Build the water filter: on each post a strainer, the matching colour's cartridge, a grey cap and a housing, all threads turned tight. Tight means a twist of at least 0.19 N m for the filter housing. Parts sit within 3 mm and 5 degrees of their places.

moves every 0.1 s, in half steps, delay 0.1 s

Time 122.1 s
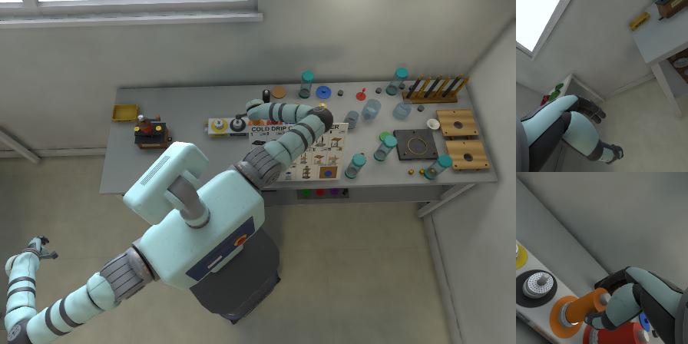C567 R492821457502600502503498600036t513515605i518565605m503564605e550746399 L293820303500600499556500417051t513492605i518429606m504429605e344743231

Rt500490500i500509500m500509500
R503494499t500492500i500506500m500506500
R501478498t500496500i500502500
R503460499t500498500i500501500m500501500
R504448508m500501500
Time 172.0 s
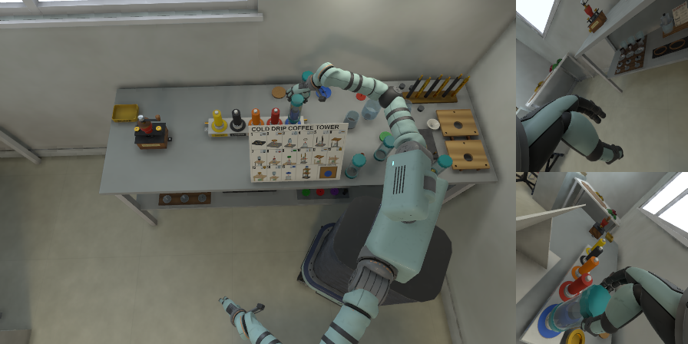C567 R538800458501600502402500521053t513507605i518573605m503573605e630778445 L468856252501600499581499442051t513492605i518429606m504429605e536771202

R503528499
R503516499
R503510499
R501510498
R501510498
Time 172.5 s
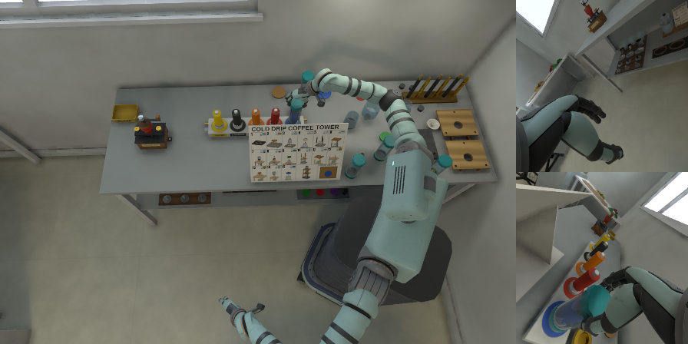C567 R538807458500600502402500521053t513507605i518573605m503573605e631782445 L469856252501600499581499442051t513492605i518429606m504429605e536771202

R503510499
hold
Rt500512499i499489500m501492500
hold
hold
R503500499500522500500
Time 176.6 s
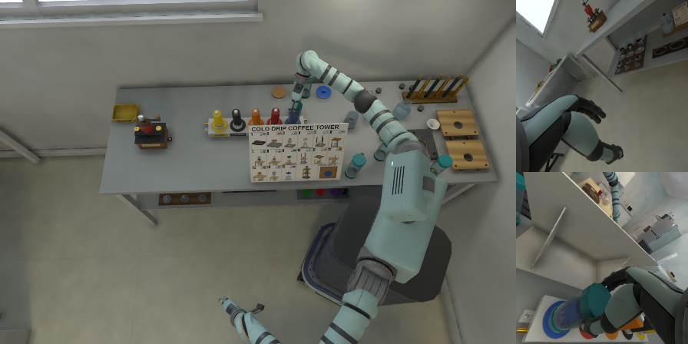C567 R537809459499600500455499411057t513507604i518577606m503575606e604777440 L468856252501600499581499442051t513492605i518429606m504429605e536771202

R504498498501506498500t500512499i500490500m500494499
R504498498501528498500t501514499i500489500m500494499
R503498499500552500500t501515499i500489500m500493500
R504498501499574502500t502516499
R506498499499592502500e585528513
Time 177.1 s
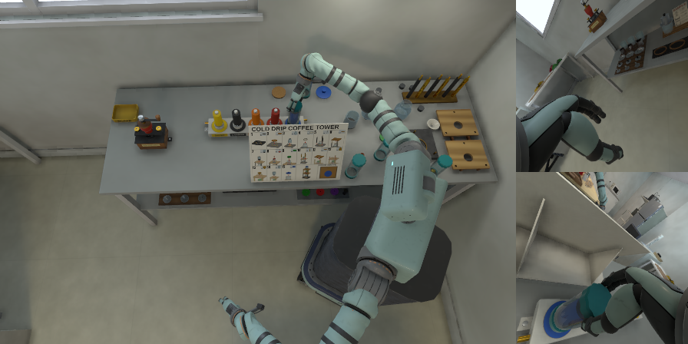C567 R538809459500600500432500427053t512508605i518574606m503574605e611780442 L468856252501600499581499442051t513492605i518429606m504429605e536771202

R504498498500600500500
R503498499500602500500
R501498498499600502500e551490507
R502500497499600502500
R502500497500600500500
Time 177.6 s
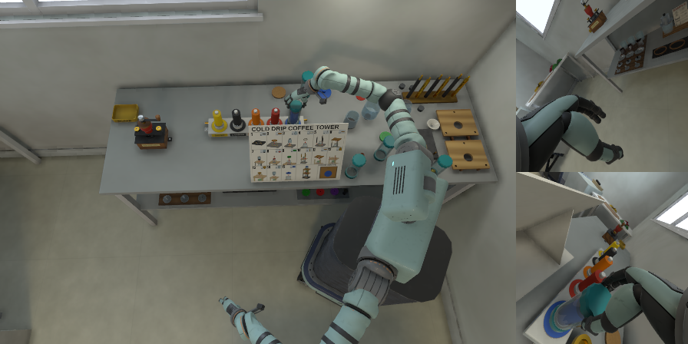C567 R538810458501600500401501513053t513508605i518574606m503574605e631781445 L469856252501600499581499442051t513492605i518429606m504429605e536771202

R501498498500600500500e478490500
R501498498502600501500
R501500498502602501500
R500500500500602500500
R500498500501598498500t501511499i499492500m500495499
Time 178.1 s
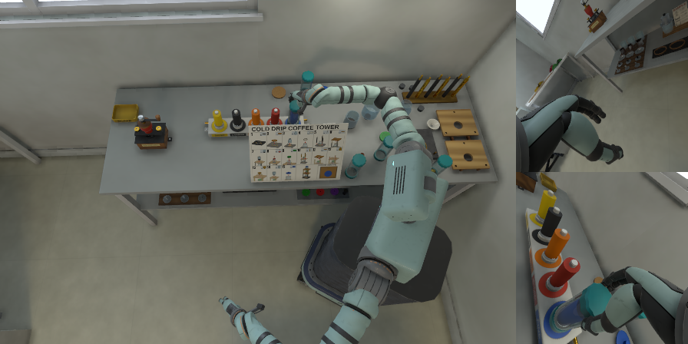C567 R537810458499600500455500589053t513508605i518574606m503574606e624778445 L469856252501600499581499442051t513492605i518429606m504429605e536771202

R500498500501582498500t500504500i500497500m500498500
R500498500501562498500t500499500i500501500m500501500
R502496501501536498500i500502500m500502500
Rt501499500i500502500m500502500
R503498499500502500500t501498500i500503500m500503500
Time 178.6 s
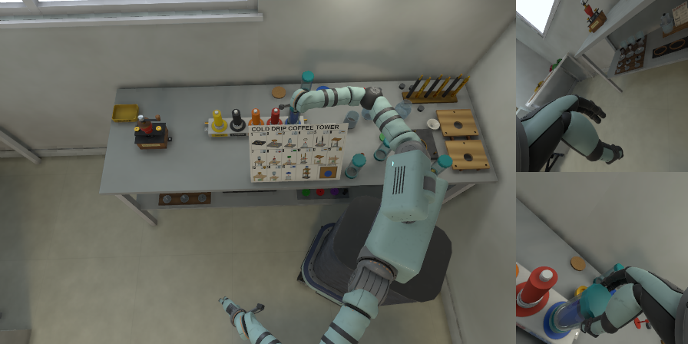C567 R537810458500600500511500599057t512506605i518575606m503575605e609774442 L468856252501600499581499442051t513492605i518429606m504429605e536771202

Rt501494500i500504500m500504500
Ri500502500m500502500
R503498499500496500500
R503498499503474499500i499500500
R506498499504448501500
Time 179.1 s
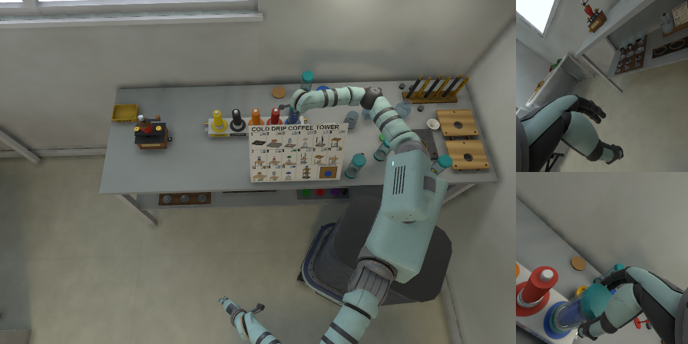C567 R537810458500600501507499600065t513500605i519578606m503579605e609774442 L468856252501600499581499442051t513492605i518429606m504429605e536771202

R507496500503424502500
R507496500503408502500
R504498501503402502500
R504498501502400501500
R504496501500398500500
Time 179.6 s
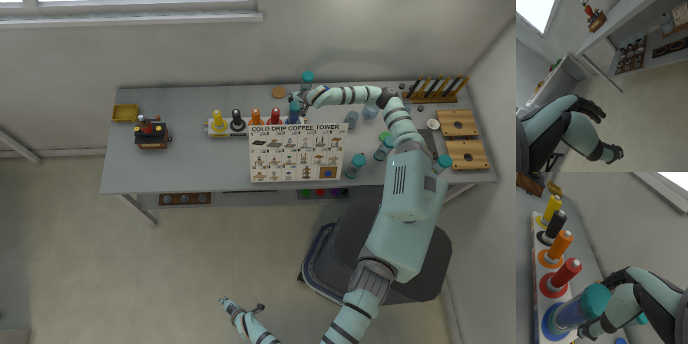C567 R537810458498600503434496575066t513500605i518579606m503579605e626778445 L469856252501600499581499442051t513492605i518429606m504429605e536771202

R503496502497400501500
R502498504497400501500
R502498504499400502500
R502496504499400502500e454526494
R502496501499400502500
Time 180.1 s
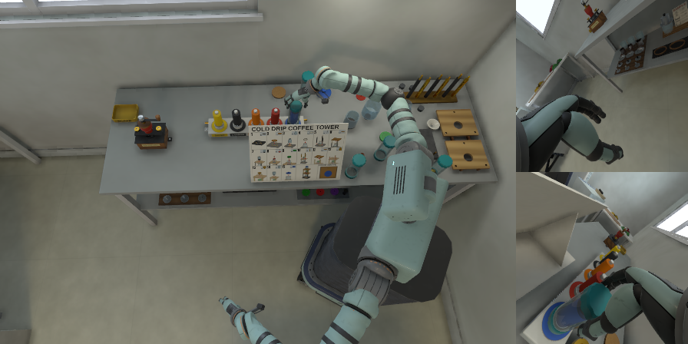C567 R538810458497600500401497488066t513500605i518579606m503579605e633780445 L469856252501600499581499442051t513492605i518429606m504429605e536771202

R502498501501400498500
R500496500504402498500t500502500i500499500m500497500
R499494497504416498500t500507500i500493500m500495500
R501496498505436496500t500509500i500491500
R503496499505464496500t500504500i500497500m500495500
